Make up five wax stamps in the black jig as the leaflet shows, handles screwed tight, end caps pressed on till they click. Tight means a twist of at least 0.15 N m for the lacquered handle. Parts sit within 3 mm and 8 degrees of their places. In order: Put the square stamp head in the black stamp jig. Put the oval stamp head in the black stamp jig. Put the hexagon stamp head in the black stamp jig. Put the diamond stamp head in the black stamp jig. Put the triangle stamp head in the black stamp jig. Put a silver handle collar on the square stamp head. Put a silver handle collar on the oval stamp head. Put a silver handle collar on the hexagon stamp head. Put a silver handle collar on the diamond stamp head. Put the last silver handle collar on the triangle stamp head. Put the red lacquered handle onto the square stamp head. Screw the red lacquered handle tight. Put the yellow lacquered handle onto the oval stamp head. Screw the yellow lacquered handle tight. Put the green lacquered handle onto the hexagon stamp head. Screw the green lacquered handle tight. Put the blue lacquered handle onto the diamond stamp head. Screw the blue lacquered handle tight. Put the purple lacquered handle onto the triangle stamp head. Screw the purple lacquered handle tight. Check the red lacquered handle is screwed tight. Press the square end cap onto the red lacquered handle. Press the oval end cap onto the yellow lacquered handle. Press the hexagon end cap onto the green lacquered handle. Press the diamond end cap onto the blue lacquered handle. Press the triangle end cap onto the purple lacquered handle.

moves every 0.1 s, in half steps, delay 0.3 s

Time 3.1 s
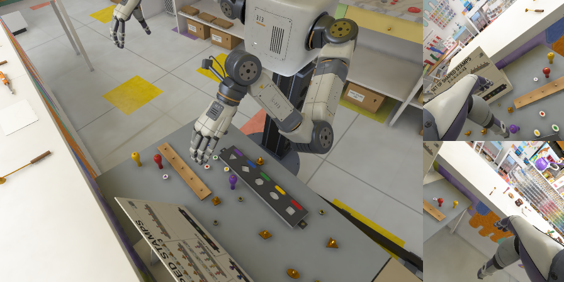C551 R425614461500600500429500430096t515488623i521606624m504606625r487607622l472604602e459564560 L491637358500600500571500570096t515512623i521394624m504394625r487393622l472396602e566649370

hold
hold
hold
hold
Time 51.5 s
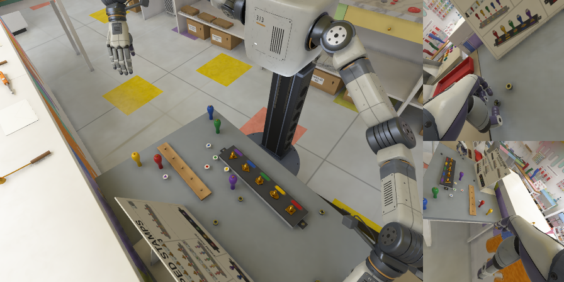C551 R417634455500600500508500400096t515488623i521606624m504606625r487607622l472604602e444584554 L573694277500600500573500569014t517473607i517432608m506456574r490460566l479461559e621648368

hold
hold
hold
Lt500495499i500505500
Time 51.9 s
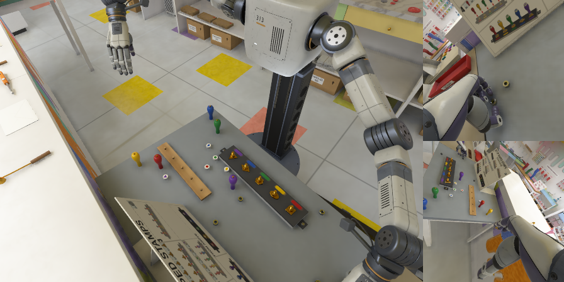C551 R417634455500600500508500400096t515488623i521606624m504606625r487607622l472604602e444584554 L573698277500600500573500569014t517473607i517432608m506456574r490460566l479461559e620650368

hold
Lt500496500
Lt500498500i500505500
Li500505500
Lt500503500i500505500
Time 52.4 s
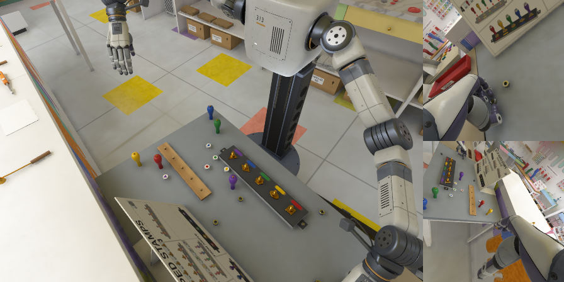C551 R417634455500600500508500400096t515488623i521606624m504606625r487607622l472604602e444584554 L572698277500600500573500569009t517470606i518436608m506456574r490460566l479461559e620650368

Lt500504500i501505500
Lt500500499i500501499
Lt501495499i501502498m500500498r500499498l500500499
Li501502498m500500497r500500497l500500497
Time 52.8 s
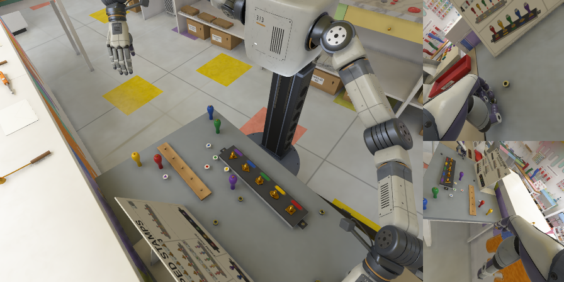C551 R417634455500600500508500400096t515488623i521606624m504606625r487607622l472604602e444584554 L572698277500600500573500569006t517470606i518441608m506456574r490460566l479461559e620650368

L500496500m500500497
L500490500t500497499i500504499m500500497r500500497
L500478500t500497499m500500497r500500497l501499498
L500464500m500500497l501499498
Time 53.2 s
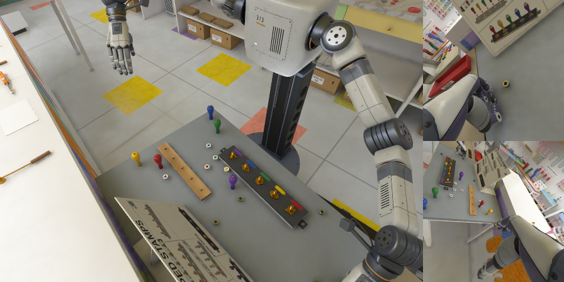C551 R417634455500600500508500400096t515488623i521606624m504606625r487607622l472604602e444584554 L573698277500600500573500569004t518468606i519442607m506456572r490460564l479461557e620650368

L498446511m500500497r500500497l501499498
L491426529m500500497l500500498
L483430553
L472456576m500499498r500499498l500499498
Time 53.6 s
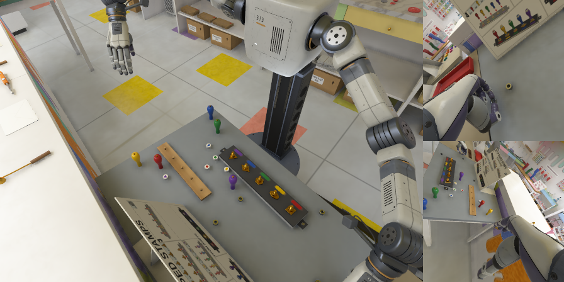C551 R417634455500600500508500400096t515488623i521606624m504606625r487607622l472604602e444584554 L572692277500600500573500569004t518467606i518441608m506456568r490460561l479460555e621649368

L466482593
L464496600e561486527
L462500601r500498499
L463500603
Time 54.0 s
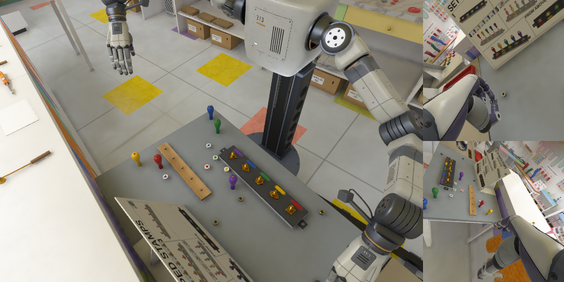C551 R417634455500600500508500400096t515488623i521606624m504606625r487607622l472604602e444584554 L568681290500600499573500569004t518467606i518441608m506456565r490460558l478459553e631646371

L463500603
L464500600
L466504593
L469506586
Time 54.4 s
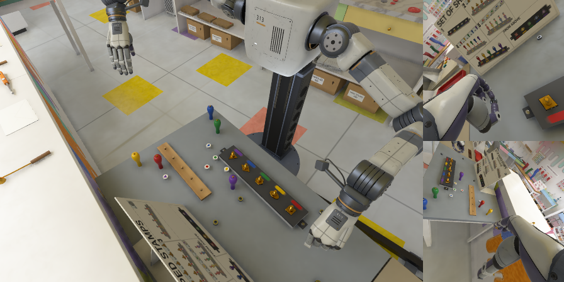C551 R417634455500600500508500400096t515488623i521606624m504606625r487607622l472604602e444583554 L561680308500600499573500569004t518467606i518441608m506455565r490458557l479459552e642643376

L478512563
L488522536
L495522515
hold
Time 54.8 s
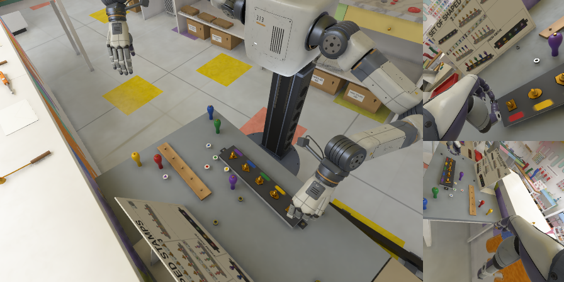C551 R417634455500600500508500400096t515488623i521606624m504606625r487607622l472604602e444583554 L553681330500600499573500569004t518467606i518441608m506455565r490457557l479459552e646641379

L500502500
L500500500
hold
L499502498
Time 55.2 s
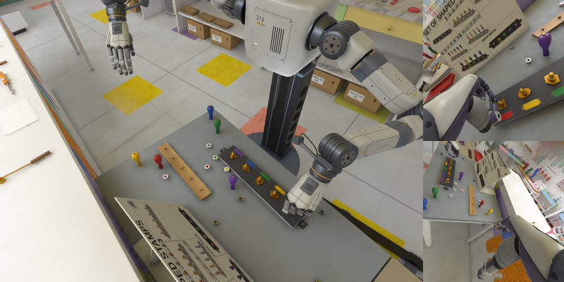C551 R417634455500600500508500400096t515488623i521606624m504606625r487607622l472604602e444583554 L552684333500600500573500569004t518467606i518441608m506455565r490457557l479459552e647643380

L497506499t499498498i501505497
L497510499
L500510500
L500510500
L500510500
L500512500
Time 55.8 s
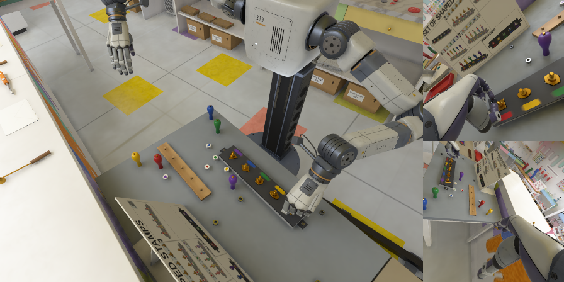C551 R417634455500600500508500400096t515488623i521606624m504606625r487607622l472604602e444583554 L552685333500600500573500569004t518467606i518441608m506455565r490457557l479459552e646644380

L500516500
L500516500
L500514500
L500510500
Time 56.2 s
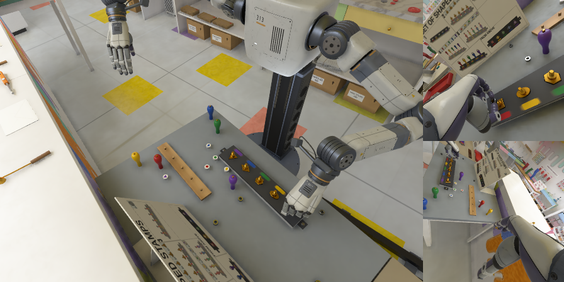C551 R417634455500600500508500400096t515488623i521606624m504606625r487607622l472604602e444583554 L552687333500600500573500569004t517467606i518441608m506455565r490457557l479459552e646645380

hold
hold
hold
Lt499499500i500502499
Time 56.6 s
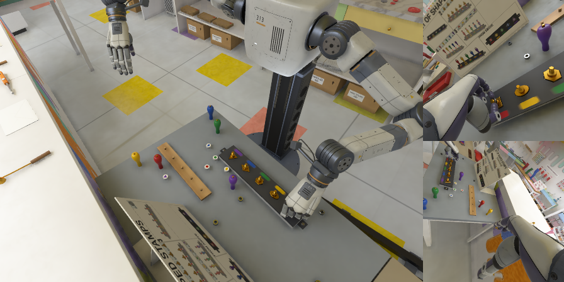C551 R417634455500600500508500400096t515488623i521606624m504606625r487607622l472604602e444583554 L552690333500600500573500569004t517467606i518441608m506455565r490457557l479459552e646646381

Lt501500500i500501500
Lt500502500i500498500
Lt500505501i499496500
Lt499508499i499491499m500501502r500500502l500501502
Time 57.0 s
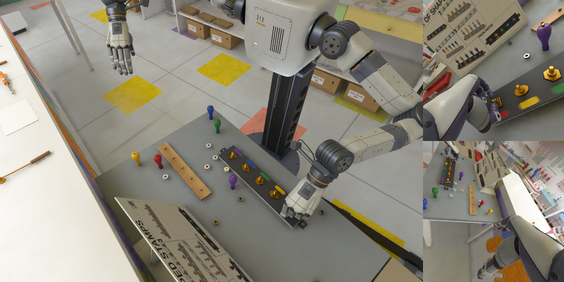C551 R417634455500600500508500400096t515488623i521606624m504606625r487607622l472604602e444583554 L552690333500600500573500569004t517467606i518441608m506455565r490457557l479459552e646646381

Lt499506500m500501505l500502503
Lt500502500i500496500m500500506r500503504l501502503
Li500499500m500500506r500502504l501502503
L501490497m500500505r500501503l501501503
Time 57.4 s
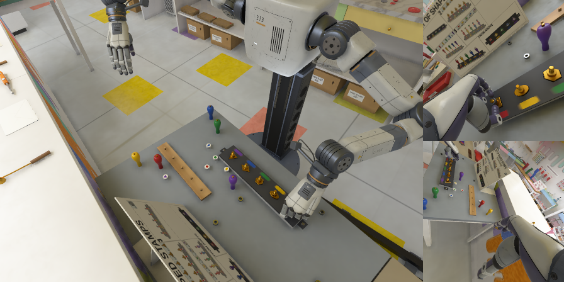C551 R417634455500600500508500400096t515488623i521606624m504606625r487607622l472604602e444583554 L552690333500600500573500569013t517473606i517435608m506456566r490458558l478459553e646646381

L502474495r500500502l500500502
L505468477500502500500r500500502l500500502
L508476450500506500500r500500502
L513488423500508500500r500500502l500500502
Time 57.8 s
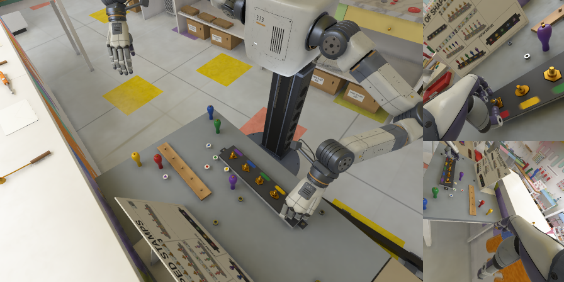C551 R417634455500600500508500400096t515488623i521606624m504606625r487607622l472604602e444583554 L552689332500600500573500569015t517474607i517432608m506456573r490460562l479462557e646646381

L516496403500510500500r500500502
L518500396500510500500
L517500394500510500500
L517500394498510501500
